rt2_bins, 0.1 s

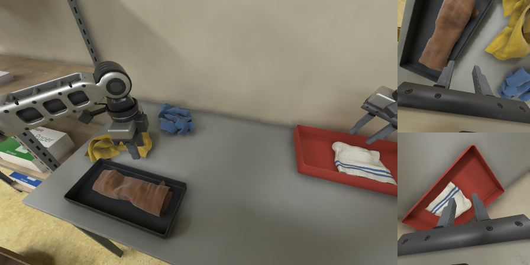R 482 -429 173, 16 7 -98, 68 71 16, 33. L 436 195 129, 0 0 -100, 100 7 0, 38. Base. Head 3 43. Camera 123 4 494, 73 4 -68, 5 -100 0

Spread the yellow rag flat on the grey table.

0 125 135 130 134 128 117 178 134 130 128 128 129 135 163 128 128 128 128 128
